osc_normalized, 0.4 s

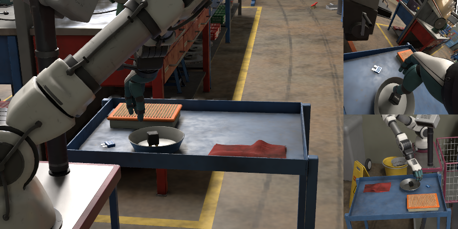R 361 464 94, 1 -1 -100, -52 86 -1, 47, tips 15 16 125, 21 77 126, 4 78 125, -12 78 122. Camera 727 -925 576, -18 93 -32, 98 18 -3

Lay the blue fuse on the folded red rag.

[-0.402, -0.060, -0.123, 0.024, 0.014, 0.093, 0.03, 0.000, 0.000, 0.000, 0.000, 0.000, 0.000, 0.000, 0.000, 0.000, 0.000, 0.000, 0.000]
